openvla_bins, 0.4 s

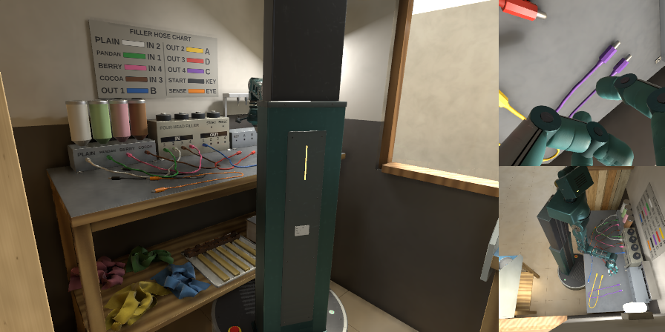R 65 -159 1395, 25 65 72, 36 -75 56, 34, tips 0 29 106, 20 12 152, -20 12 153. Base. Camera 298, 1 -97 -25

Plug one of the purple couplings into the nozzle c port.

129 128 128 128 128 128 59 128 128 128 128 128 128 128 128 128 159 130 150
